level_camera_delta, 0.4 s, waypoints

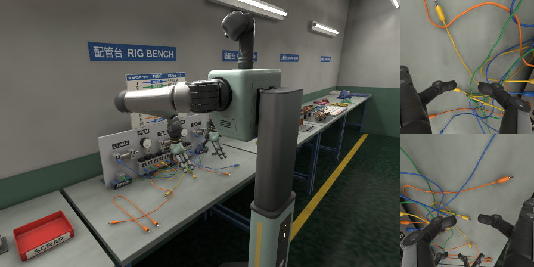R 47 513 1235, -15 99 -8, 76 7 -64, 36, tips 0 -28 129, 23 102 130, 0 26 131, -23 103 129. L -140 537 1122, 2 100 2, -67 0 74, 36, tips 0 28 129, 23 -103 129, 0 -26 131, -23 -103 129. Base. Camera 637, -1 29 96, 100 2 0

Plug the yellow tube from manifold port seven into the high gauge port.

R455506452476561495501t500500500i500502498m500500500r500500500 L484503395475443483501t500501500i500500500m500499500r500500500 B501500500
